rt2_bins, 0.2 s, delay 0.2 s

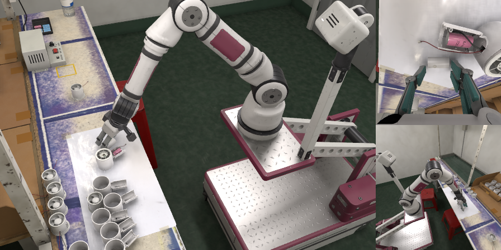R 864 -160 778, 26 -35 -90, 83 56 2, 56. Camera 967 771 1778, -29 -64 -71, -92 38 4

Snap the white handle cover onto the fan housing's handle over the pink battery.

0 128 129 138 128 128 128 136
